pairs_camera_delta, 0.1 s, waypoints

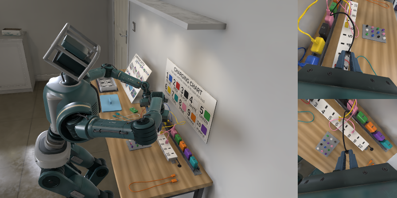R 52 157 1237, 5 78 62, 96 14 -25, 11. L 14 115 1519, 18 96 -21, -95 11 -31, 16. Base. Camera 910, 6 -87 -49

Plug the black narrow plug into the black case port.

R: position x=+0 y=+0 z=-1 grip=-11 | L: position x=+19 y=+1 z=+5 rotation rx=+0.1 ry=+0.0 rz=+0.0 grip=-15 | base forward=+0 left=+0 turn_left=+0.0
